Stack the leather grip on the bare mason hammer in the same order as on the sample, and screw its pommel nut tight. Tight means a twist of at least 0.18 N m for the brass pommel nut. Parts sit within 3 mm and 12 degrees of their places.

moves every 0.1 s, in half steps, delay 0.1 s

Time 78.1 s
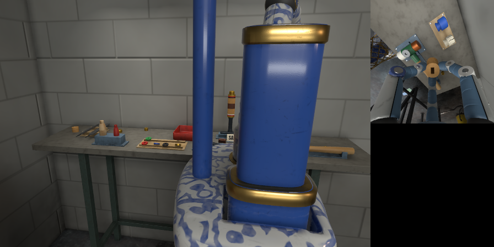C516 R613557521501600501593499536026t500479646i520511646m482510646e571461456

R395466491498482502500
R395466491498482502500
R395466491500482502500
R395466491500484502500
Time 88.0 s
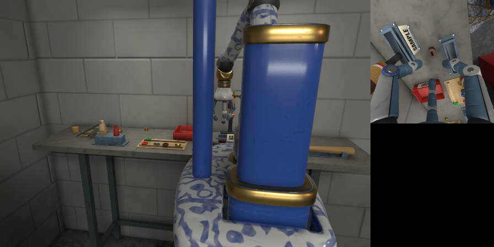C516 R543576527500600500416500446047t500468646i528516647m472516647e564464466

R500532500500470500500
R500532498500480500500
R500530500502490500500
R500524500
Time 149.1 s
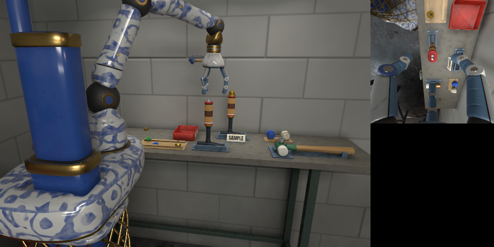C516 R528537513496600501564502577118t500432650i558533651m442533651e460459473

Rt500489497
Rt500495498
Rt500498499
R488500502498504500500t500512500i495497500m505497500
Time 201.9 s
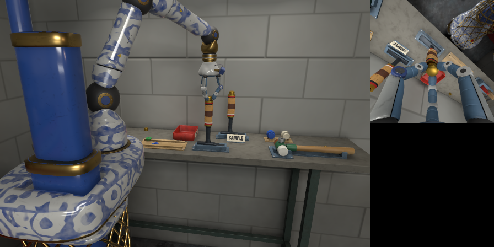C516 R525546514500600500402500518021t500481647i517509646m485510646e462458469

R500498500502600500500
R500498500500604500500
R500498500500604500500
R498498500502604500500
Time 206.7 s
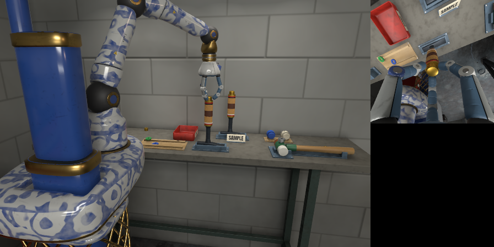C516 R525546514501600500562500421029t500477646i520511646m481512646e455459478

R500498500500398500500
R500498500500396500500
R500500500498394500500
R500500500498396500500
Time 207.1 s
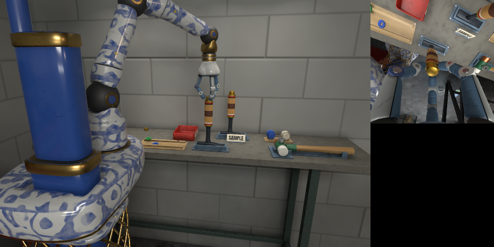C516 R525546514501600500599499489030t500477646i520511646m481512646e457458476

R500500500498396500500
R500500500500396500500
R502500500500396500500
R502500498498398500500
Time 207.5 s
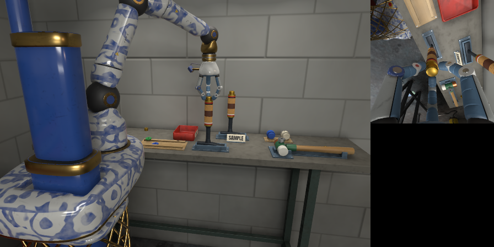C516 R525546514500600501577499564030t500477646i520511646m481512646e458458474

R500498500498396500500
R500500500500396500500
R500500500500396500500
R500500500498396498500
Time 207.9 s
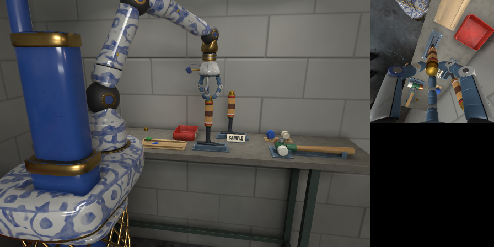C516 R525546514500600501509499600030t500477646i520511646m481512646e459458472

R500500500498396498500
R500500500498396500500
R500498500498396500500
R500500500500396500500
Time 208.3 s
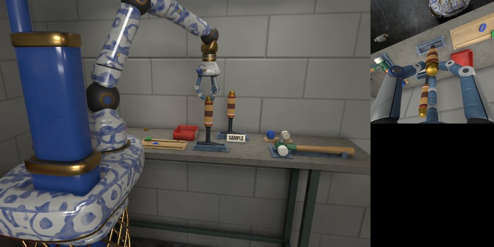C516 R525546514500600500435500576030t500477646i520511646m481512646e461458470

R500500500500398500500
R500500500500416500500
R498500500500440500500
R498500500500468500500
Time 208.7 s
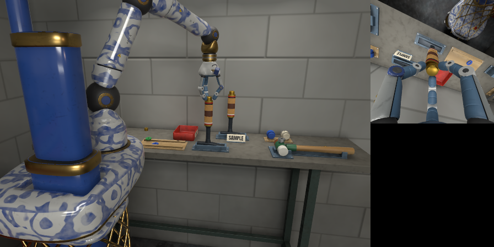C516 R525546514500600500401500516030t500477646i520511646m481512646e462458469

R500498500
hold
hold
R502500500500502500500t500502500i499499500m501499500
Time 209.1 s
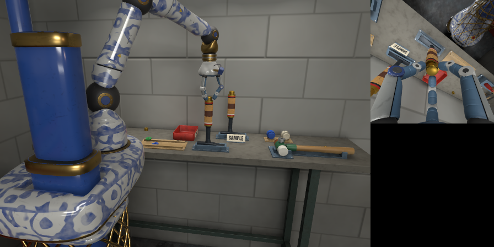C516 R525546514500600500400500508030t500477646i520511646m481512646e462458469

R502500502500504500500t500505500i497498500m503498500
R502498500500506500500
R500498500500510500500t500505500i499500500m503498500
R500500500500524500500t500500501i501501500m503498500
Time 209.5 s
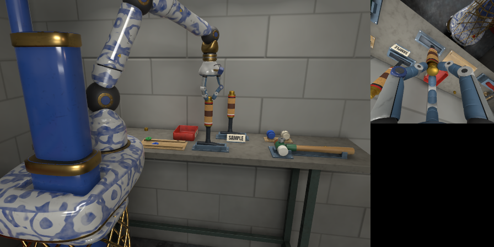C516 R525546514500600500401500513024t500481647i518511646m483510646e462458469

R500500500500538500500t500499500m504498500
R500500500500556500500t500506497i493496497m506496497
R500500500500570500500t500517492i480489490m518489489
R500500500500576500500t500524487i471483482m526484481
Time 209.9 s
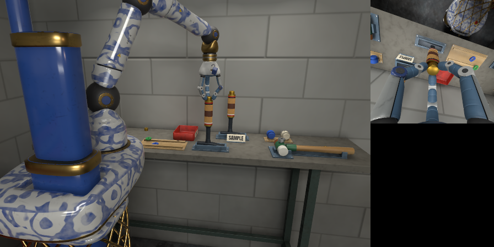C516 R525546514500600500414500551021t500482646i518510646m486509646e461458470

R500498498500578500500t500528483i467481475m531482475
R500498498502578500500t500530481i465479472m533481472
R500498500502576500500
R498498500500578500500
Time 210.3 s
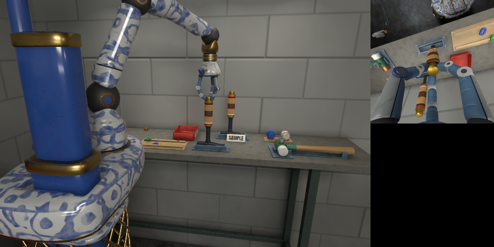C516 R525546514500600500458500591019t500483646i517510646m486508645e460458471

R498498500500578500500
R500498500502578500500
R500498500502578500500
R500498500502578500500
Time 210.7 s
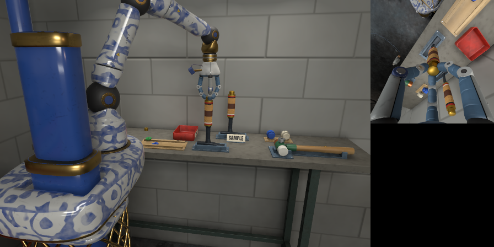C516 R525546514500600500516500599018t500484646i517511646m486508645e459458473

R498498498500576500500
R498498498500576500500
R500498500502576500500
R498498500502578500500
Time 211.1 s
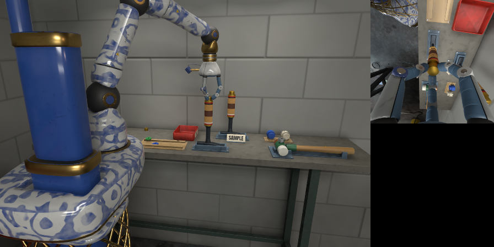C516 R525546514500600500569500573018t500484646i517511646m486508645e458458474

R498498500502578500500
R500498500502572500500
R500498500500564500500
R500498500500556500500
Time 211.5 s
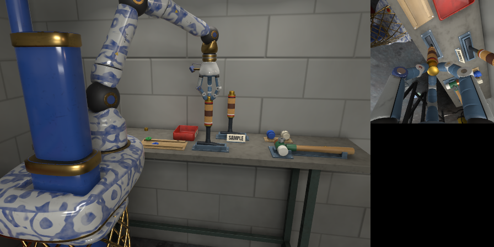C516 R525546514500600500596500526018t500484646i517511646m487508645e457459476

R500498500500548500500
R500498498500540500500
R500498500500532500500
R500498500500518500500
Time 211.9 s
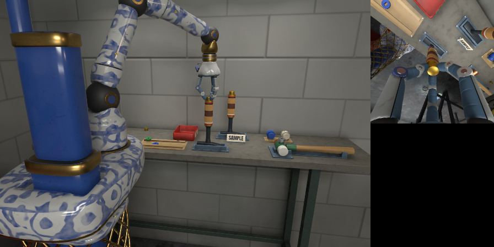C516 R525546514500600500600500495018t500484646i517510646m487508645e457459477

hold
hold
R500498500500506498500
R500498500500514498500
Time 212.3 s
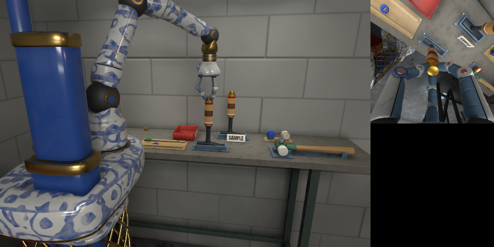C516 R525546514500600500600500491018t500484646i517510646m487508645e456459477

R500498500502518500500
R500498500502520500500
R500498500500522500500t500528482i465479471m533482473e503500495
R500498500500522500500
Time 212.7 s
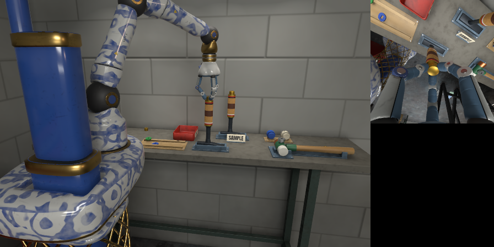C516 R525546514500600500597500476018t500484646i517510646m487509645e456459476

R502498500500522500500
R500498500500522500500
R500498500500522500500
R500498500500522500500
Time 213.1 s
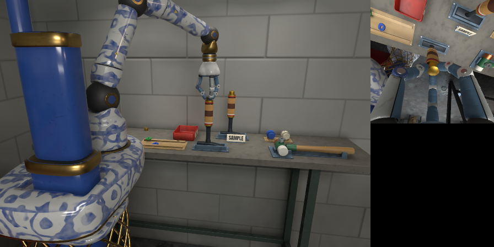C516 R525546514500600500592500460018t500484646i517510646m487509645e456459477

R500498500500522500500
R500498500500522500500
R500498500500522498500
R500498500500522498500
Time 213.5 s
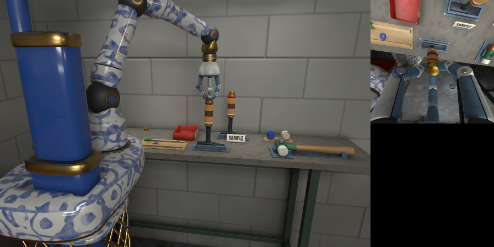C516 R525546514501600500584500445019t500484646i518509646m488510645e456459477

R500498500500522500500i463481471m531479473
R500498500500522500500
R500498500500522500500
R500498500500522500500i462483470m529478473
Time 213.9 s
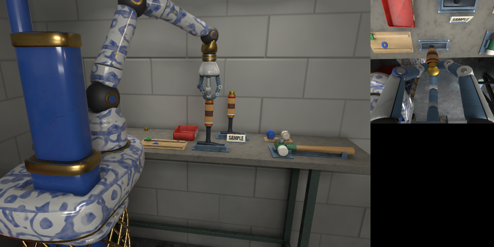C516 R525546514500600500573500432019t500484646i519508646m488510645e456459478

R500498500500522500500
R500498500500524500500
R500498500500524500500
R500498500500522500500
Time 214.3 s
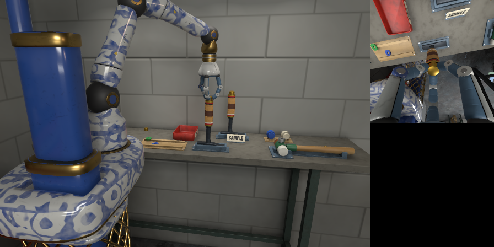C516 R525546514500600500560500420019t500484646i518509646m488510645e455459479

R500498500500522500500t500528483i461483470
R500498498500522500500
R500498498500522500500
R500498500500522500500i461484470m529477474
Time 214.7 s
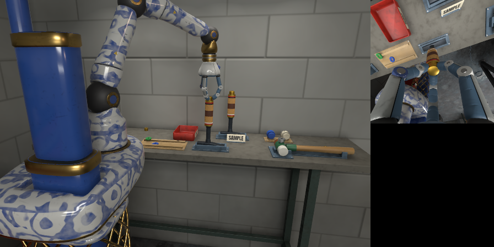C516 R525546514500600500546500411019t500484646i518509646m488510645e455459479

R500498500500522500500
R500498500500522500500
R500498500500524500500
R500498500500524500500
